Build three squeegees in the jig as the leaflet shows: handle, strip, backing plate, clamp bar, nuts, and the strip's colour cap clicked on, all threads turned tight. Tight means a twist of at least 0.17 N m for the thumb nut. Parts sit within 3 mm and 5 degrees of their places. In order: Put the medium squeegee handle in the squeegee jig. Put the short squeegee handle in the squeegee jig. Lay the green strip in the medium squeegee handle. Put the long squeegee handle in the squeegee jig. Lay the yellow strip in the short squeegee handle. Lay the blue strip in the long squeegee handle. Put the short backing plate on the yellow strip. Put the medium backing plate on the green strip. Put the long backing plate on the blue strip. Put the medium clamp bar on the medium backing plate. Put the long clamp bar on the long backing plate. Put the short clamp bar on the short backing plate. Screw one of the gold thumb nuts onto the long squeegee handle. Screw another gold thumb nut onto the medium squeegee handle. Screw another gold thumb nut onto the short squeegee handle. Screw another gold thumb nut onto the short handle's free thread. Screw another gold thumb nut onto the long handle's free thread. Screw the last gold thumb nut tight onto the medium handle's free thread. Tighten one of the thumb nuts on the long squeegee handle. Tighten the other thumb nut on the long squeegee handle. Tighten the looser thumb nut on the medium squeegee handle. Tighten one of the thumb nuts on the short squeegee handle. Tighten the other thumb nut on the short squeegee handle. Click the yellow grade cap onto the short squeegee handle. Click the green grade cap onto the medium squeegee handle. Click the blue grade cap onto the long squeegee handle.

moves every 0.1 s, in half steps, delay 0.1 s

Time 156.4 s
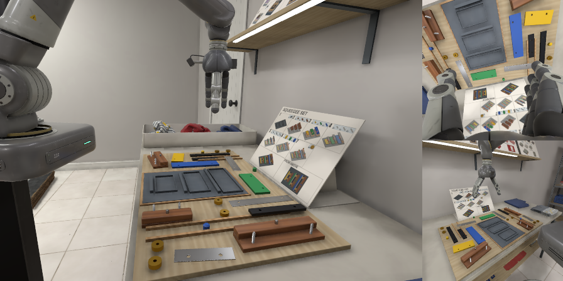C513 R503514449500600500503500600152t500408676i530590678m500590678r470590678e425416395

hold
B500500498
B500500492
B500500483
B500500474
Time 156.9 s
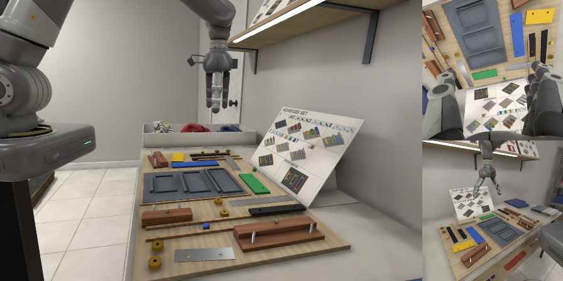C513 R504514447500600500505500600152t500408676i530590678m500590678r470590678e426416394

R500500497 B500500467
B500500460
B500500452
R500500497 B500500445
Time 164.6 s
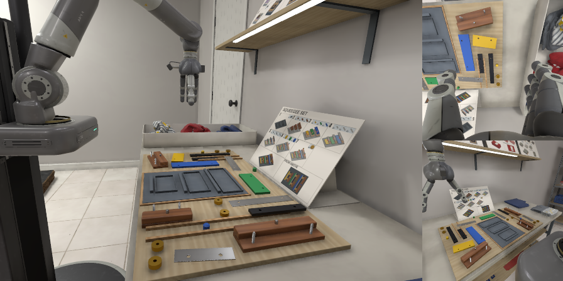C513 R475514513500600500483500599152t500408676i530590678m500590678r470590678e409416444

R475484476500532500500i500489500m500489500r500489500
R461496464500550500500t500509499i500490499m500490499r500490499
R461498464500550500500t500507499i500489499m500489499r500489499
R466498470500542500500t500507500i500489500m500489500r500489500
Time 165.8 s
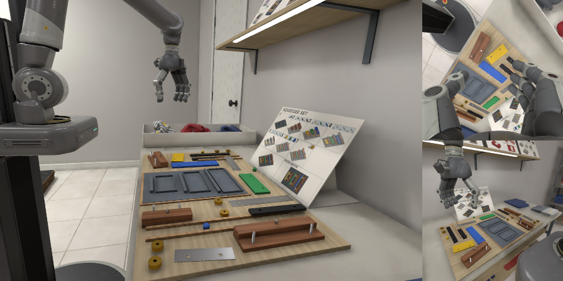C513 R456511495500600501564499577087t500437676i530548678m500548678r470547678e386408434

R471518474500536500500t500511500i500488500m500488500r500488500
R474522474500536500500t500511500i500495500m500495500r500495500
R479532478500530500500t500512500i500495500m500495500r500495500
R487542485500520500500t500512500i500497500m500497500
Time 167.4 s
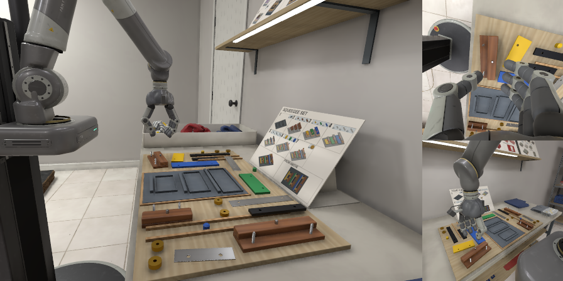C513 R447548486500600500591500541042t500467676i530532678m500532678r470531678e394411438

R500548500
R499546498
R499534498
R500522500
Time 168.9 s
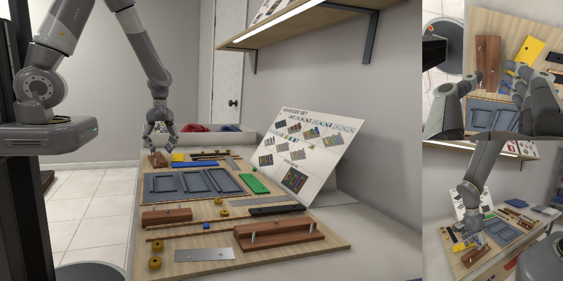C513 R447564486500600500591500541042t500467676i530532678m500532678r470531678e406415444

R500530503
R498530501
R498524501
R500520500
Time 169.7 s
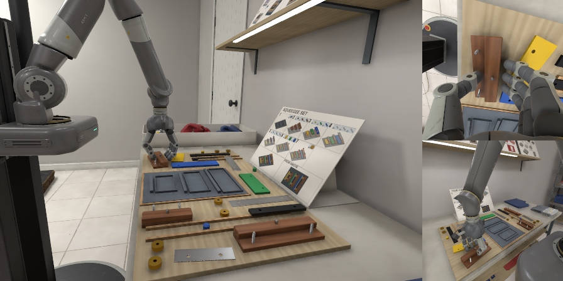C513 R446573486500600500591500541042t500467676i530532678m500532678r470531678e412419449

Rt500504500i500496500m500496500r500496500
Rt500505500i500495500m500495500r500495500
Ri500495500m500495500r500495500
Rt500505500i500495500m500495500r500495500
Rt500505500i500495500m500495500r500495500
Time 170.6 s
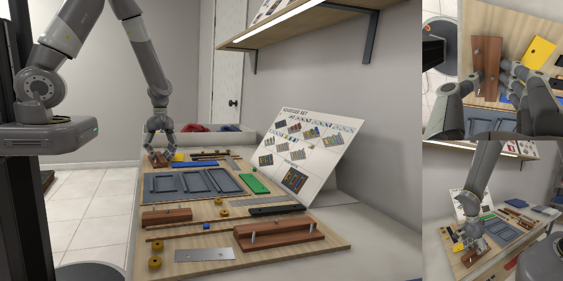C513 R446573486500600500591500541029t500472676i530524678m500524678r470524678e412419449

Rt500516495i500494498m500494498r500494498
R500500500r500493498
Ri500493498m500493498
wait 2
R500492500
R502480499
R504462495500502500500
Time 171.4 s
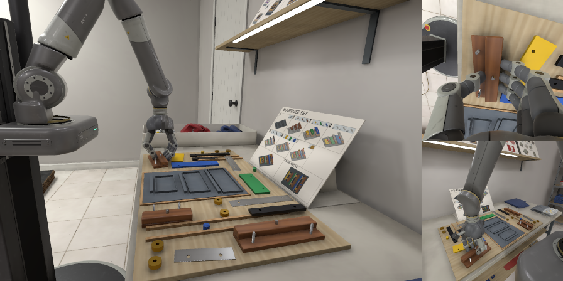C513 R446572486500600500591500541027t500474675i530524678m500524678r470524678e412419448

R511450485
R532464459500504500500
R555488436501506502500
R566500425501506502500
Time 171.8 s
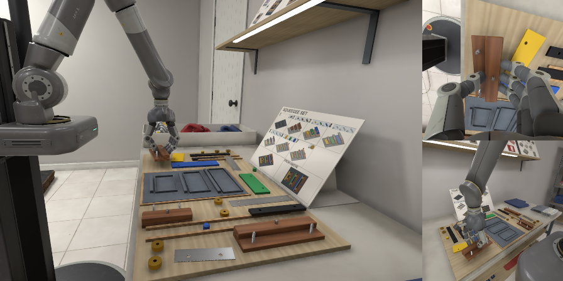C513 R450564482501600500592500539027t500474675i530524678m500524678r470524678e406415442

R565500423500506500500
R562498423499506498500
R564498424497506500500
R564500424498506501500
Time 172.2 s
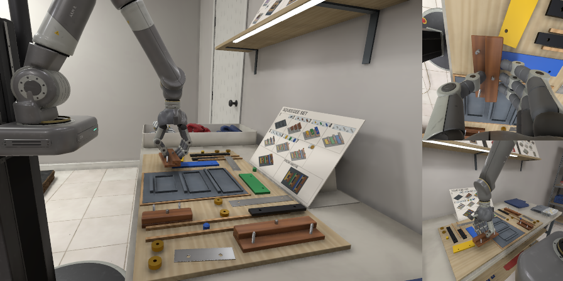C513 R465564465500600501594500535027t500474675i530524678m500524678r470524678e412416436

R565500423500508500500
R565500423499508498500
R565498423499506498500
R562498425499506498500
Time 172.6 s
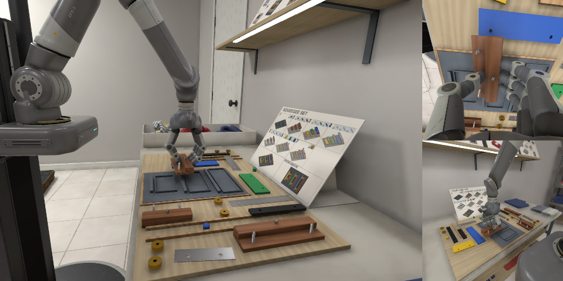C513 R479564448500600500596500529027t500474675i530524678m500524678r470524678e418419430

R558500431499506498500
R539512452
R520520476500502500500
R507514493
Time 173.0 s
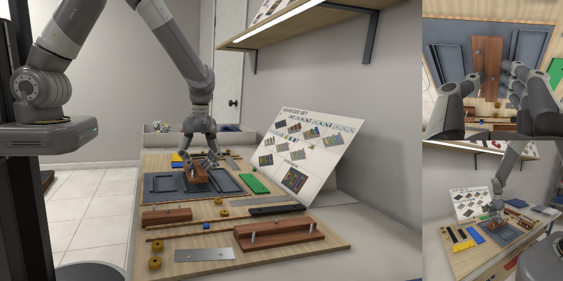C513 R491565433500600500597500526027t500474675i530524678m500524678r470524678e425423425

hold
hold
hold
hold
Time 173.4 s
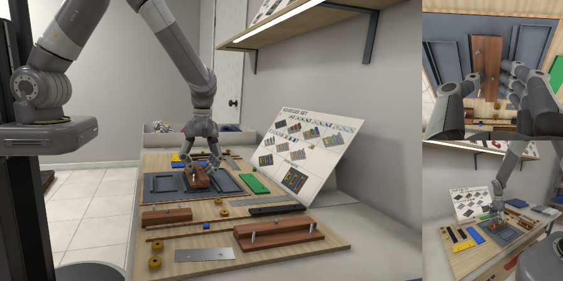C513 R492567432500600500597500525027t500474675i530524678m500524678r470524678e427424424

hold
hold
R500498503
hold
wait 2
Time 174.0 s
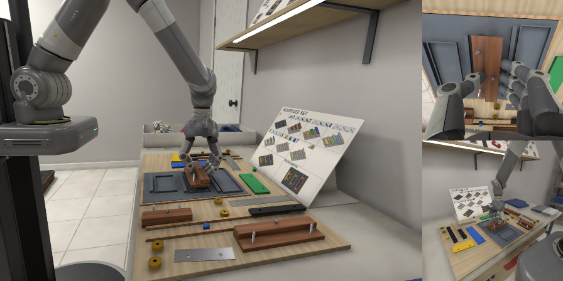C513 R492567433500600500597500525027t500474675i530524678m500524678r470524678e427424424

R499506498500500497500
R497512500502498496500
R496512501
R498512501
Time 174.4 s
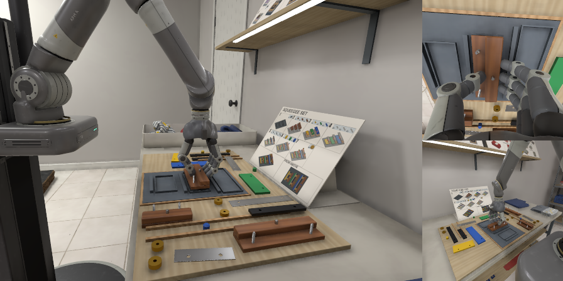C513 R492569433502600501596498526027t500474675i530524678m500524678r470524678e427424424

R500512500
R500510497
R499506498
hold
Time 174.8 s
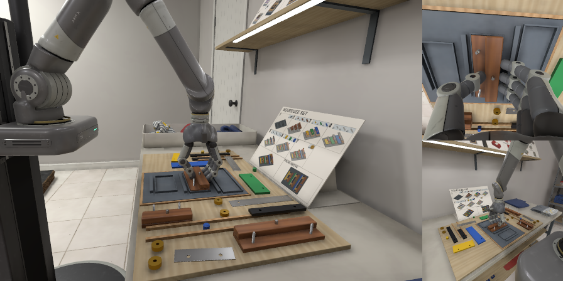C513 R492571433502600501596498526027t500474675i530524678m500524678r470524678e429425424

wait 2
R500500500t500507498i500496499m500496499r500496499
Rt500499500i500499500m500499500r500499500
Rt500498500i500502500m500502500r500502500
Rt500497500i500503500m500503500r500503500
Rt500497500i500504500m500504500r500504500
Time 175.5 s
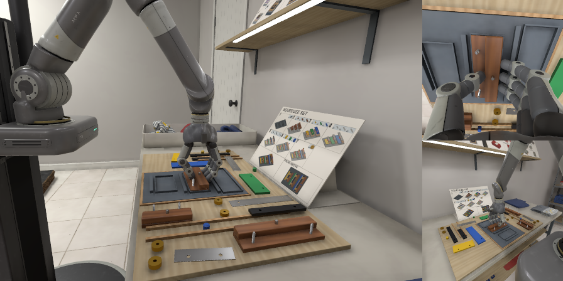C513 R492571433501600501596498526030t500472676i530525678m500525678r470525678e429425424

Rt500496500i500504500m500504500r500504500
hold
Rt500497500
hold
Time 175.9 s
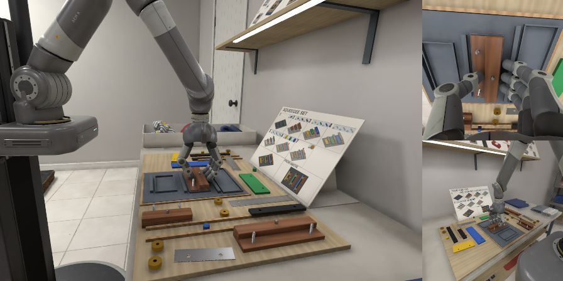C513 R492571433502600501596498526038t500468676i530529678m500529678r470529678e429425424

hold
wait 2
R500484500t500498500i500502500m500502500r500502500
R499468496502504499500t500497500
R494454477500518500500t500499500
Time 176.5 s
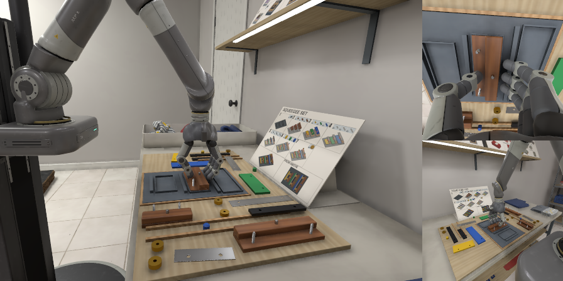C513 R492569433502600501597498526041t500466676i530530678m500530678r470530678e428425424

R487450455500534500500
R480468428500554500500t500501500
R474490406498570501500
R473500401500576503500
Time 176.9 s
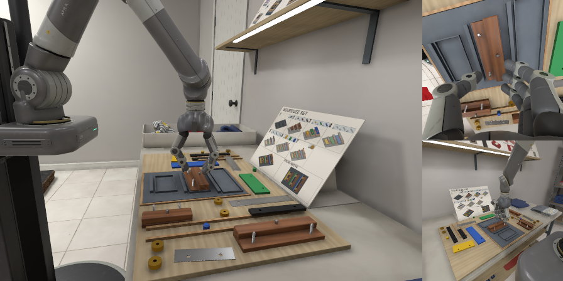C513 R488561420502600500600498493043t500466676i530531678m500531678r470531678e420420422

R473500401501576502500
R472500400500576500500
R472500400498576501500
R473500401500576503500
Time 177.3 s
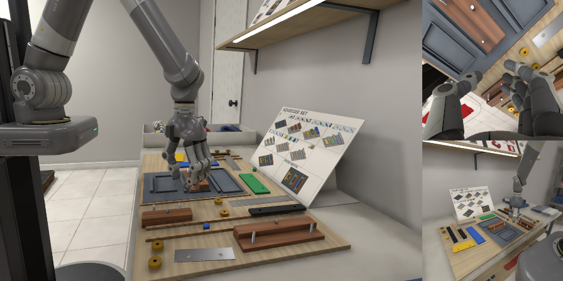C513 R482561398502600500579499438042t500466676i530532678m500531678r470531678e418419418

R474500403501574502500
R474500410500568500500
R479502426498556501500
R489512454498534501500
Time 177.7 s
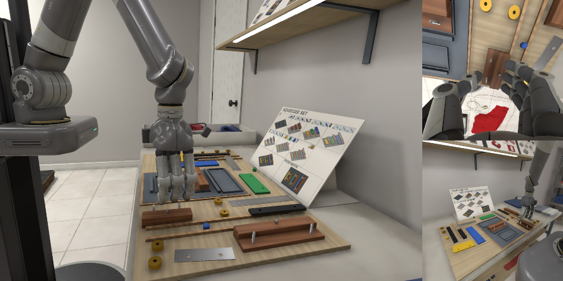C513 R476561377500600500535500406042t500466676i530532678m500532678r470531678e419420414

R495520479500514500500
R498514494500504500500
hold
hold
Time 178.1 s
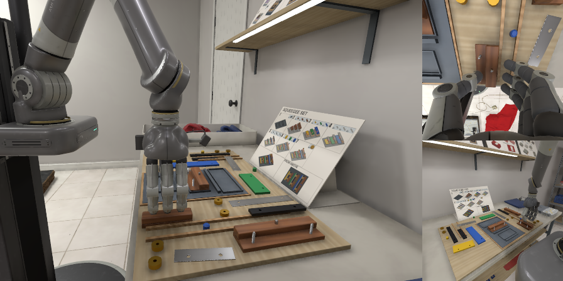C513 R475564373500600501523501403042t500466676i530532678m500532678r470532678e421421411

hold
hold
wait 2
R500514500
R500526503
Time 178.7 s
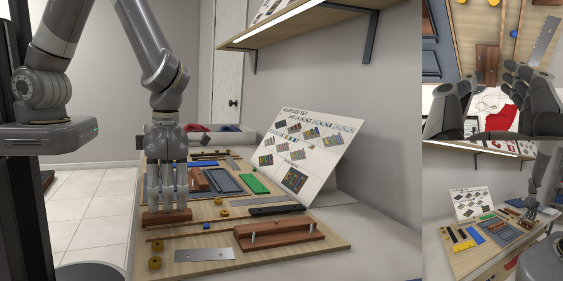C513 R475564373500600500524500403042t500466676i530532678m500532678r470532678e421421412

R501532504498500501500
R501530502
R500526500
R500520500
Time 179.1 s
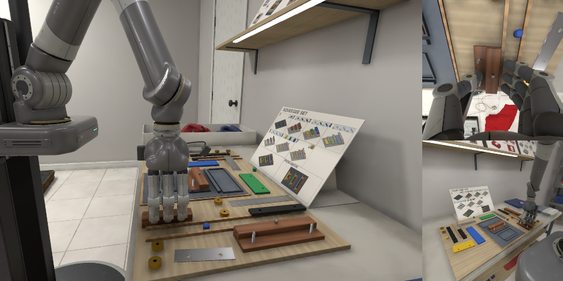C513 R475571373499600500524500403042t500466676i530532678m500532678r470532678e426424411

R500512500
hold
hold
Rt500504500i500495500m500495500r500495500
hold
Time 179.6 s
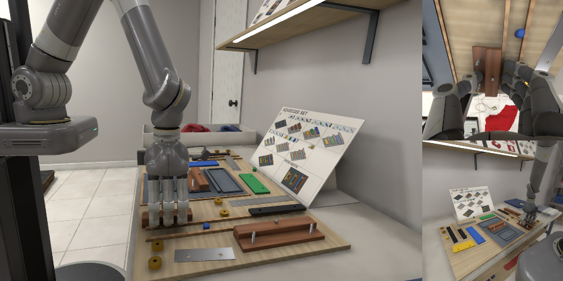C513 R475573373500600500524500403042t500466676i530532678m500532678r470532678e427426410

Rt500504500i500495500m500495500r500495500
R499500498t500504500i500495500m500495500r500495500
Rt500504500i500495500m500495500r500495500
Rt500504500i500495500m500495500r500495500
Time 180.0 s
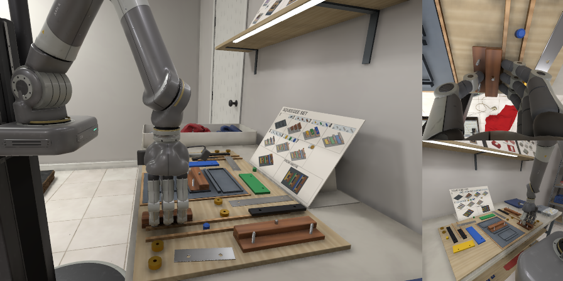C513 R475573373500600500524500403033t500469676i530526678m500526678r470526678e427426410

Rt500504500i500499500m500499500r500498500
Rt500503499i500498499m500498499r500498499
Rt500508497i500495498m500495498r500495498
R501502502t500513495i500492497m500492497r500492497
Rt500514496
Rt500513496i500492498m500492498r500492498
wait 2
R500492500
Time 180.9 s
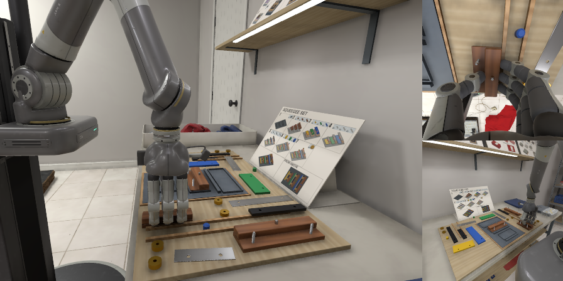C513 R475573373500600500524500403027t500472675i530523678m500523678r470523678e427426410

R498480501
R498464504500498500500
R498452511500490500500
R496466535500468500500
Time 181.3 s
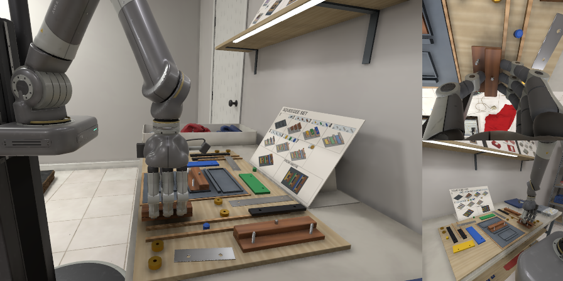C513 R475567374500600500525500403027t500472675i530523678m500523678r470523678e424423411

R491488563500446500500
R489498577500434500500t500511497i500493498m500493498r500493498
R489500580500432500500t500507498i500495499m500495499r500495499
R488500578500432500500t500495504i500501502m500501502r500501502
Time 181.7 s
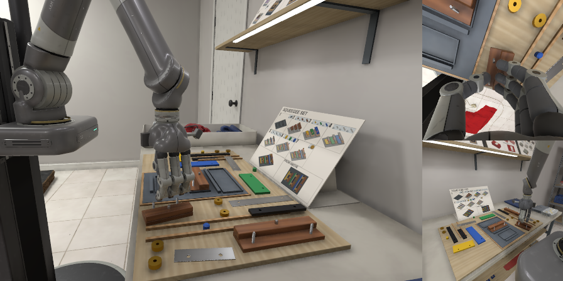C513 R473564388500600499563499422007t500485672i530515676m500515676r470515676e417419415

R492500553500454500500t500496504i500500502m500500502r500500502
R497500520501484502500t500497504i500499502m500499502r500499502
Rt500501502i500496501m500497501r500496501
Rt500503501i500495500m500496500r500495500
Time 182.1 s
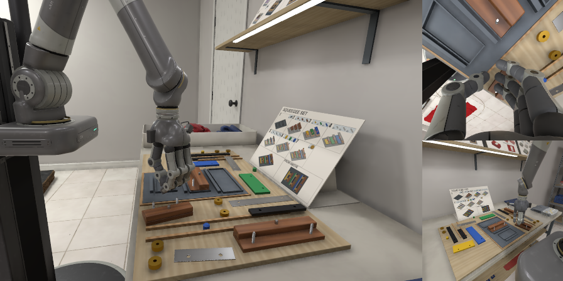C513 R472564397500600499582499442009t500482675i530514678m500514678r470514678e414417418

Rt500504500i500495500m500495500r500495500
R500498500500500500500t500499500i500504500m500503500r500504500
R500492500t500489500i500514500m500513500r500514500
R500484500t500481500i500520500m500520500r500520500
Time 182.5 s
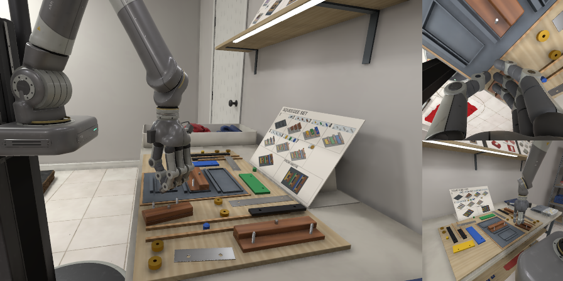C513 R472564397500600500582500442005t500484676i530512678m500512678r470512678e414417417

R500472500i500517500m500517500r500517500
R500462500
R500464500
R500470500m500502500
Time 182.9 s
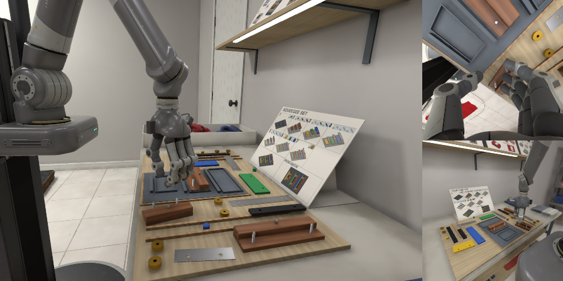C513 R471557397500600500581500442041t500467676i530531678m500531678r470531678e410415418

R500484500
R500494500
hold
hold
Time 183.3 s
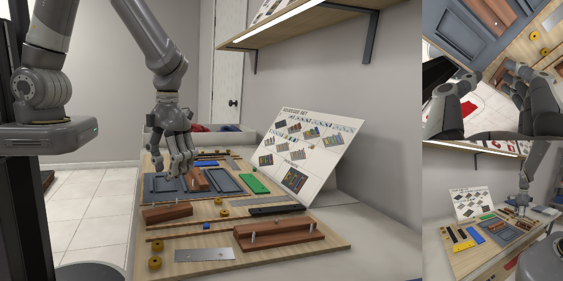C513 R471554397500600500581500442043t500466676i530532678m500532678r470532678e407414419

hold
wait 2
R502500489500508500500t500501500m500499500
R506500474500520500500
R511500450502536499500
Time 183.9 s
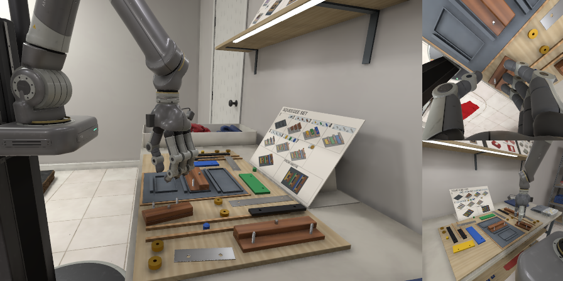C513 R472554395500600499579500438043t500466676i530532678m500532678r470532678e407414419

R512504432502550499500
R513522429500552500500
R511540440500546500500
R506544464500526500500
